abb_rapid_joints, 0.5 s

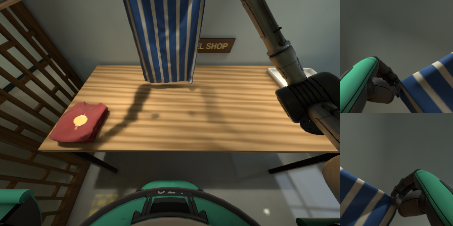R joints 76 25 -43 89 5 -58 46, 715 -114 1286, 81 2 -59, 59 1 81, 0, tips 17 48 120, 20 59 126, 3 55 124, -12 52 122, -27 54 110. L joints 106 49 -85 90 25 -33 69, 714 171 1288, 80 -16 -58, -57 11 -81, 0, tips 13 -48 121, 17 -59 126, 3 -53 124, -13 -49 122, -27 -51 109. Torso joints 278. Base. Head 0 48. Camera 116 0 1324, 60 0 -80, 0 -100 0
T_ROB_R: MoveAbsJ [76.4,24.6,-43.3,89.4,4.9,-57.6,46.1], vmax, fine, tool0;
T_ROB_R: g_MoveTo 0.0;
T_ROB_R: Set_thumb [16.8,48.1,120.5];
T_ROB_R: Set_index [20.3,59.3,125.6];
T_ROB_R: Set_middle [3.4,55.1,124.0];
T_ROB_R: Set_ring [-12.1,52.2,121.7];
T_ROB_R: Set_little [-27.2,54.0,109.6];
T_ROB_L: MoveAbsJ [105.9,48.8,-85.3,90.2,24.9,-33.2,68.5], vmax, fine, tool0;
T_ROB_L: g_MoveTo 0.0;
T_ROB_L: Set_thumb [13.1,-47.9,120.9];
T_ROB_L: Set_index [16.8,-58.8,126.4];
T_ROB_L: Set_middle [2.9,-52.8,123.9];
T_ROB_L: Set_ring [-12.7,-49.1,121.8];
T_ROB_L: Set_little [-27.1,-50.9,109.4];
Set_torso [278.5];
Set_base [0.0,0.0,0.0];
Set_head [0.0,48.1];

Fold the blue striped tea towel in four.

T_ROB_R: MoveAbsJ [73.2,25.7,-43.4,91.6,3.7,-57.6,47.3], vmax, fine, tool0;
T_ROB_R: Set_thumb [18.9,66.7,110.5];
T_ROB_R: Set_index [19.7,41.1,118.4];
T_ROB_R: Set_middle [4.1,49.4,121.0];
T_ROB_R: Set_little [-27.0,53.9,109.6];
T_ROB_L: MoveAbsJ [102.7,49.8,-84.6,92.1,21.8,-33.6,70.5], vmax, fine, tool0;
T_ROB_L: Set_thumb [18.6,-68.0,110.2];
T_ROB_L: Set_index [19.3,-37.1,117.5];
T_ROB_L: Set_middle [4.1,-46.9,121.1];
T_ROB_L: Set_little [-27.0,-50.8,109.4];
Set_base [-0.1,-0.1,0.0];
